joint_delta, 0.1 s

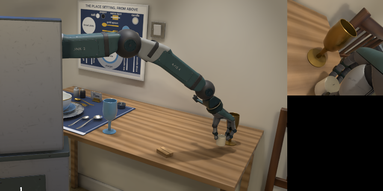R joints 90 76 49 19 0, 89 -763 61, -1 1 -100, 0 -100 -1, 30, tips 15 23 124, 21 68 126, 3 67 126. Torso joints 668. Base. Camera -966 -99 583, 92 -27 -29, -27 -96 6

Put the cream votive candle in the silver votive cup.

R499412621451502485t501515497i500490497m500493498 B500500500
